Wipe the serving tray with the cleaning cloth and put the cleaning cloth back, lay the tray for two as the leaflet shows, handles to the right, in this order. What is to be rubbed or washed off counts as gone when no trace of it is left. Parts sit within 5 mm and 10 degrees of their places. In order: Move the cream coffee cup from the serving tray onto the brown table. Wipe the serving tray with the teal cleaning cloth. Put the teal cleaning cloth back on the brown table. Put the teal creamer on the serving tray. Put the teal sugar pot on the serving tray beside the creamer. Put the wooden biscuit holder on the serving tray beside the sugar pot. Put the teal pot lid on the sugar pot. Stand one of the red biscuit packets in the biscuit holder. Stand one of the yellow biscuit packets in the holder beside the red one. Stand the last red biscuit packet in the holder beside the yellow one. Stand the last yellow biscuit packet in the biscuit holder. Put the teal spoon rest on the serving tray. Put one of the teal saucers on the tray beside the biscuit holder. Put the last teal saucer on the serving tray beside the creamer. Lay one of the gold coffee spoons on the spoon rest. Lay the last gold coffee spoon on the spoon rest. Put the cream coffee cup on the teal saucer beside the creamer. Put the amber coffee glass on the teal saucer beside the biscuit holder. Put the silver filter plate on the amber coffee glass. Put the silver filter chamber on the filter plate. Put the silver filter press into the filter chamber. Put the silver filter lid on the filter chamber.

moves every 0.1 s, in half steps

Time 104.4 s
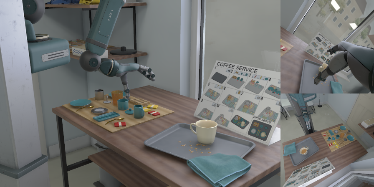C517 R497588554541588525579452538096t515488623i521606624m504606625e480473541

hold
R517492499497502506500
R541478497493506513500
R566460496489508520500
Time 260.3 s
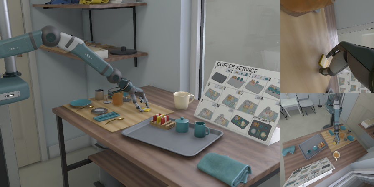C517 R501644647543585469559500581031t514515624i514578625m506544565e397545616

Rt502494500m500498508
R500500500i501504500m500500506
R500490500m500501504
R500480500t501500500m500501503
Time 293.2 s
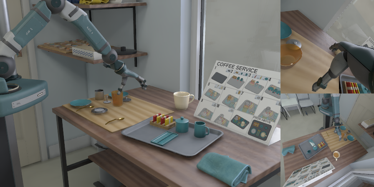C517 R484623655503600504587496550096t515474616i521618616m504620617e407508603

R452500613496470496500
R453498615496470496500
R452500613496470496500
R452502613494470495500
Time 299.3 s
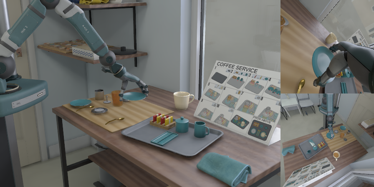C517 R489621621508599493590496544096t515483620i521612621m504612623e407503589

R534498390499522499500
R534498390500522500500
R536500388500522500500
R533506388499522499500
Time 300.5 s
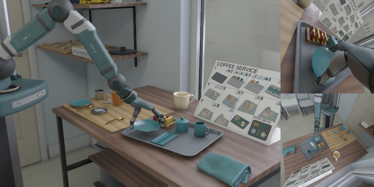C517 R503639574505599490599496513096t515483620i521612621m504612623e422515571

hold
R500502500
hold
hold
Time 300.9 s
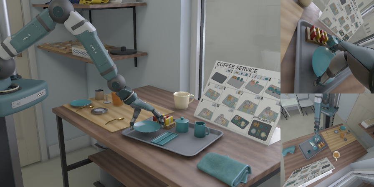C517 R503640574505599490599496513096t515483620i521612621m504612623e422516571

hold
R499512501496496499500
R499524501493490499500
R499530501493492499500
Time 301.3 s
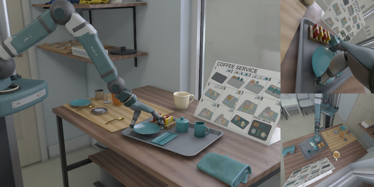C517 R503643574506599487598496518096t515483620i521612621m504612623e424517572

R500526500496496499500
R500516500
hold
R500500500500500500500
Rt498504501i499494502m501495501
Rt499503501i499496502m501496501
Rt500501500i500499500m500499500
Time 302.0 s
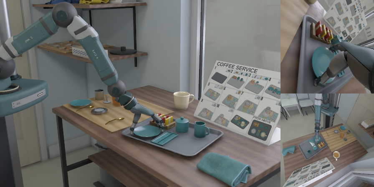C517 R503646574507599486598496519096t515483619i521612621m504611623e425520572

Rt500499499i500501499m500501499
Rt500497499i500503498m500503498
Rt505494498i500505497m500505497
Rt499493496i500506495m500508494
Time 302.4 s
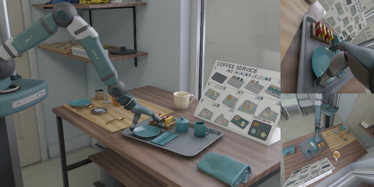C517 R503646574507599486598496519096t516479618i521615619m504615621e425520572

Rt499495497i500504497m500506496
Rt496498498m500503498
Rt499499499i500501500
R500490500
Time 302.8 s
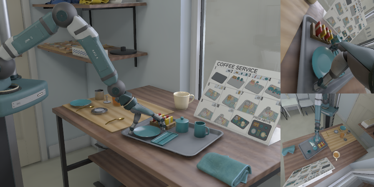C517 R503646574507599486598496519096t515475615i521619616m504620617e425520572

R499476501
R489462512500498500500
R477456525500494500500t500501500m500499500
R454470550497488500500
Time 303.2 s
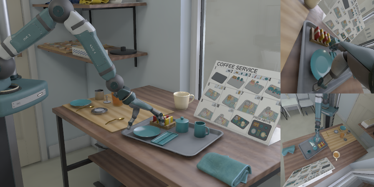C517 R501639576507599486598496521096t515474615i521619616m504620617e421514573

R433488572497482500500
R422498583496478499500
R421500588496476499500
R420502589497474500500
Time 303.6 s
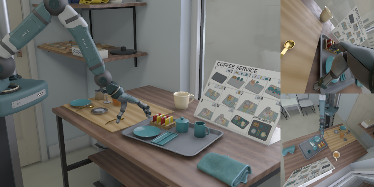C517 R488637590510598485594495533096t515475615i521619616m504619617e415508580

R421502588497474500500
R420500589499474499500
R420500589499472499500
R418500591499470499500
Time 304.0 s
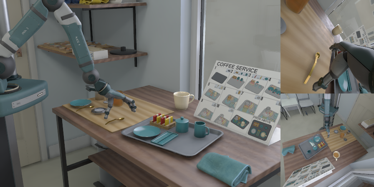C517 R470638609515598485585495553096t515475615i521619616m504619617e409505589

R418500591499470499500
R418502591499470499500
R418502591499468499500
R418500591497468500500
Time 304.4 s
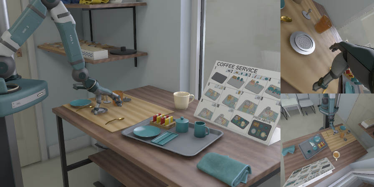C517 R454638627519597487571495570096t515475615i521619616m504619617e403503598

R418500591499466499500
R415500591499466499500
R415500591499466499500
R417500592499466499500
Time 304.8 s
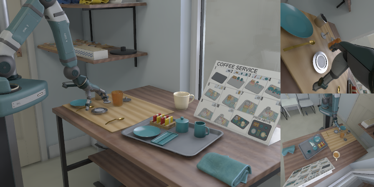C517 R438638645523597491552496585096t515475615i521619616m504619617e396502607

R415502591500466497500
R415502591501466499500
R417500589500468500500
R424500582500470500500
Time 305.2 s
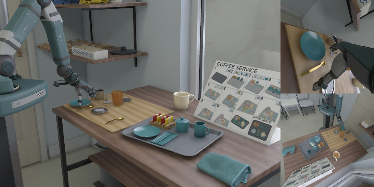C517 R424638660526596495533496594096t515475615i521619616m504619617e387503616

R432500570501474499500
R452500548501484499500
R475500526500492500500
R489500512
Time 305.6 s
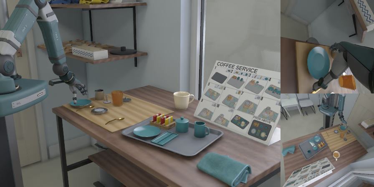C517 R413638673528596499518496598096t515475615i521619616m504619617e383504620

R493500507500498500500
hold
hold
hold
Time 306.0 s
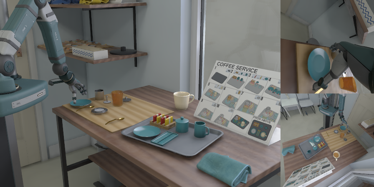C517 R412638674528596499517496598096t515475615i521619616m504619617e382504620

R499516501
R497532503
R499536501
R500528500
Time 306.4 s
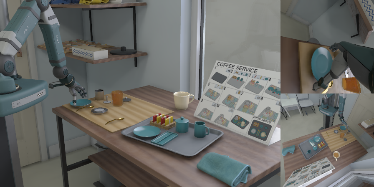C517 R411643674528596499517496598096t515475615i521619616m504619617e384508624

R499514499
hold
R500500500
Rt500502502i500496503m500496503
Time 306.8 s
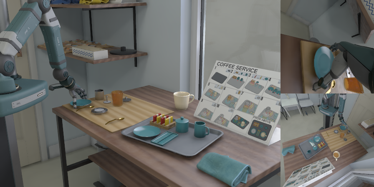C517 R411645674528596499517496598096t515475615i521619616m504619617e385509625

Rt500504503
Ri500495503m500496503
Rt500503502i500495503m500495503
Ri500495503m500495503
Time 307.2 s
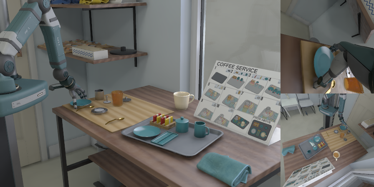C517 R412645674528596499517496598096t515479618i521613620m504613621e385509625

Rt500502501i500496503m500495503
Rt500503501i500497502m499500500
R499500499500500500500t500501500i500498500m500500499
Rt500505502i500496501m500499500
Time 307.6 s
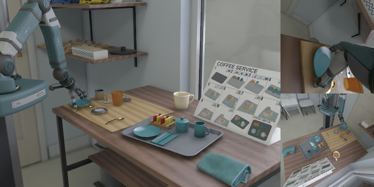C517 R411645674528596499517496598096t515480619i521611621m504612622e385509625

Rm501497501
Rt500505502i500495502m500496502
Rt500505501i500494502
Rm500496501
Rt500505501
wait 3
R501500501
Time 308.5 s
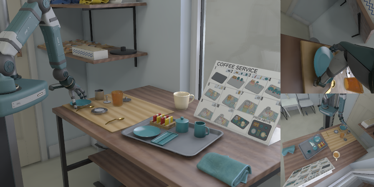C517 R411645674528596499517496598096t515483619i522611621m504611623e385509625

hold
hold
hold
R508472491500502500500
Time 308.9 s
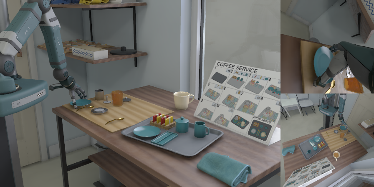C517 R412644674528596499517496598096t516483619i522611621m504611623e385509625

R522444479500508500500t498504502m501496501
R544438456500516500500
R566452435500522500500
R581472422500528500500
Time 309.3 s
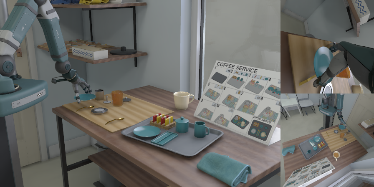C517 R422633664527596496529496596096t515482620i522610621m505611623e384501615

R586486416500530500500
R586496414499530499500
R589500413499530499500
R590500412499530499500
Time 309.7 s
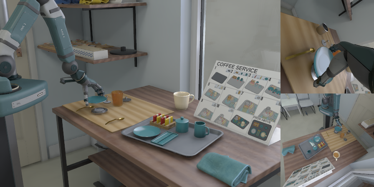C517 R439632647526596490549496587096t514482620i522610621m505611623e391499606

R590500412499530499500
R589500411499530499500
R589500411499530499500t500505501i499494503
R589500411499530499500
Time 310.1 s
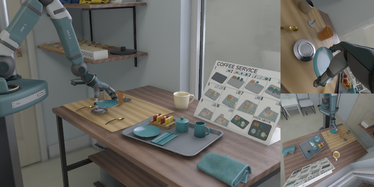C517 R456632630523596485566496575096t515482620i522611621m505611623e398500598

R590500409499528499500
R590500409499528499500
R587500409499526499500
R587500409499526499500
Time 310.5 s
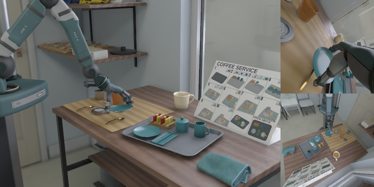C517 R473632612520596481579496561096t515483620i522611622m505611623e406502590

R587500409499524499500
R587500409499524499500
R587500409499522499500
R586500411499522499500
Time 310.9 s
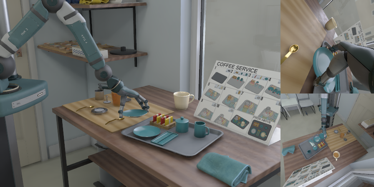C517 R489632596517596478587496549096t515483620i522611622m505611623e412506582

R585500412500520497500
R588500412500518497500
R585500412500518500500
R585500412500516500500
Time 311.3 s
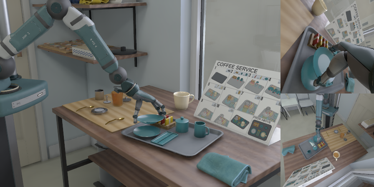C517 R508632577513596476593496535096t515483620i522611622m505611623e419512575

R585500412499516499500
R585500412499514499500
R583500414499514499500
R583504414500514497500
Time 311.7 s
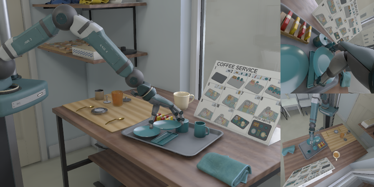C517 R523632561510596475596497527096t515483620i522611622m505611623e427522567

R582510415500512497500
R572524425499510499500
R557534441499508499500
R534530466
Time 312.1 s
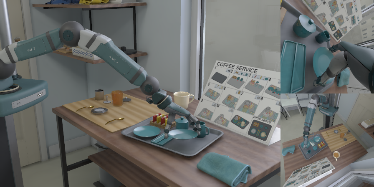C517 R539638545508596474598496519096t515483620i522611622m505612623e434537560

R514518488
R503510497
hold
R500502500
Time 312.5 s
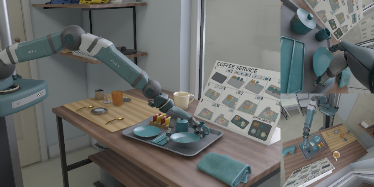C517 R540640544509596474598496519096t515483620i522611622m505611623e435541560

hold
hold
R500500500
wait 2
R500504500506506500500
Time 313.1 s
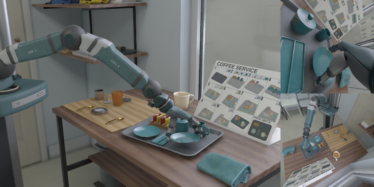C517 R540640544509596473598496519096t515483620i522611622m505611623e435541560

R501512499510512498500
R500518497510512498500
R499520499508510500500
R500520500506506500500
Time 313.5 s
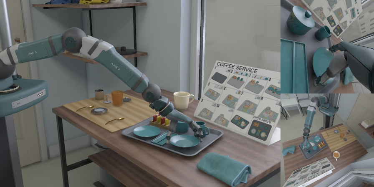C517 R540643544508597479599494511096t515483620i522611622m505611623e436543559

R500518500503504500500
R500512500
hold
hold
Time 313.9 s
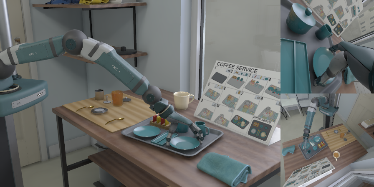C517 R540645544508598480599494509096t515483620i522611622m505611623e436545559

Rt500502500i499497501m500498500
Rt500499500i500499500m500499500
Rt500498499i500502499m500502499
Rt500496498i500504497m500504497
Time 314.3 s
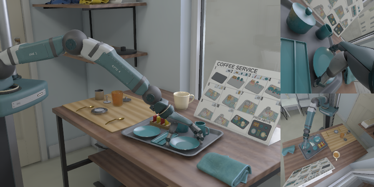C517 R540646544507598480599494509096t515481619i522612621m504612623e436545559

Rt505493496i500509494m500508495
Rt505492495i500507495m500506496
Rt498495497i500503498m500503498
Rt497500500
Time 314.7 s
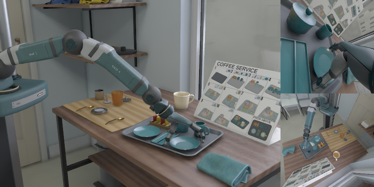C517 R540646544508598480599494509096t517474615i522619616m504619618e436545559

R500494500
R500486500t499502501
R494476500
R487470502
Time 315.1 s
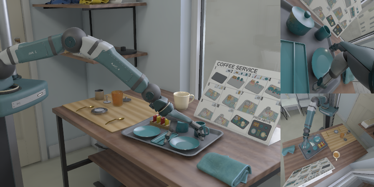C517 R540643544508598480599494509096t515475616i522619617m504619618e435543559

R475462504
R454460506
R446462508
R454470506
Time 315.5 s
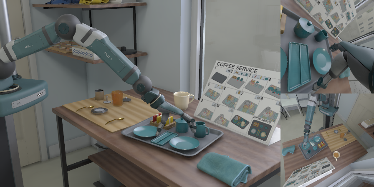C517 R530635546508598480599493509096t515475616i522619617m504619618e431530560

R469482504
hold
hold
hold
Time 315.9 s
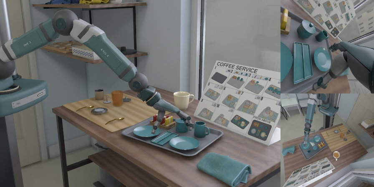C517 R528633546508598480599494509096t515475616i522619617m504619618e428526560

B499500498
B493500488
B482500472
R497498497 B471501459
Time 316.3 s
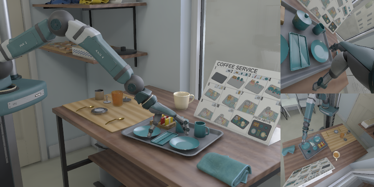C517 R521634534506598480600494502096t515475616i522619617m504619618e424526557

R496496499 B465501456
B468500462
B478500475
R503502500 B489499492
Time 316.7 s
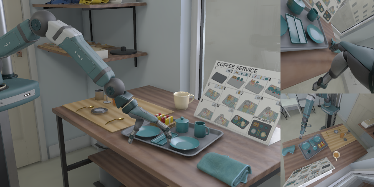C517 R505633521504598479599494492096t515475616i522619617m504619618e410526553

R504504501 B487499499
B474499499
B459499498
B452499501
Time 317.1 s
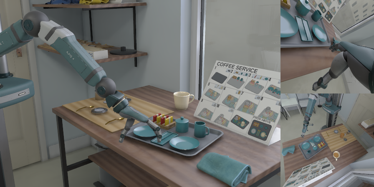C517 R496633525504598480599494491096t515475616i522619617m504619618e401526557

R499498501 B456499501
B470499501
B487499501
hold
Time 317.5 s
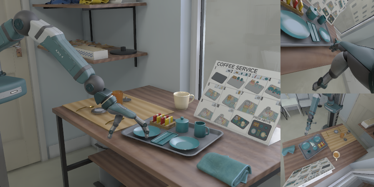C517 R485633533504598479599494491096t515475616i522619617m504619618e390526565

hold
hold
hold
hold
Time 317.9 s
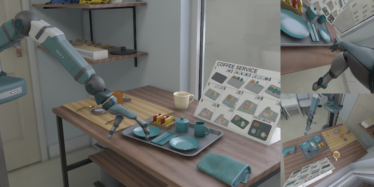C517 R485633533504598479599494491096t515475616i522619617m504619618e390526564

hold
hold
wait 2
Ri499499500 B500500500
Rt500501501i498498501m500491502
